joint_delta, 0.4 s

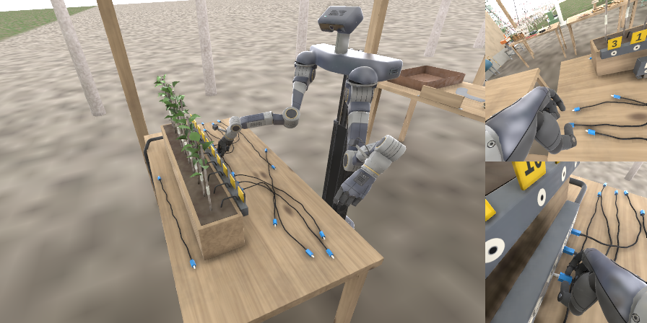R joints -37 57 76 59 -70 -60 87, 638 -210 43, 38 27 -88, -1 -95 -30, 4, tips 18 33 106, 19 58 107, 7 45 62, -10 42 56, -22 42 51. L joints 56 44 6 84 32 -104 -21, 424 542 219, 10 -28 -95, -94 -34 0, 16, tips 17 -25 107, 17 -68 107, 7 -44 74, -10 -40 66, -21 -39 59. Torso joints 687. Base. Camera 990 1062 854, -30 -78 -55, -92 39 -5

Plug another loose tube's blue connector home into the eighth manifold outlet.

R524509487462488504518496t502507496i501494498m500500500r500500500l501499501 L499500500498499501500501t500500500i500500500m500500500r500500499l500500500 B500500500
